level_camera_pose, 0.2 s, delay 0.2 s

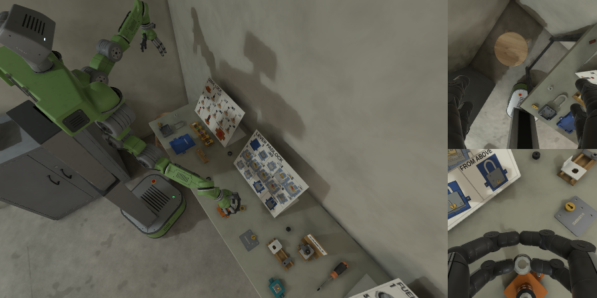R 65 1100 343, 61 79 -10, -17 1 -99, 0, tips 18 -9 130, 18 4 130, -18 17 130, -18 -18 130. L -473 809 1303, 0 100 1, 95 0 -31, 126, tips 18 74 147, 18 -74 147, -18 -74 147, -18 74 147. Base. Camera 1213, 0 84 54, 100 1 0
R516775336561579490483501401000t500500500i500500500m500500500r500500500 L382702576500600501595500469126t500500500i500500500m500500500r500500500 B500500500

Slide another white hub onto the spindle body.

R510774335555579471454500411000t500502499i500498498m500497499r500503499
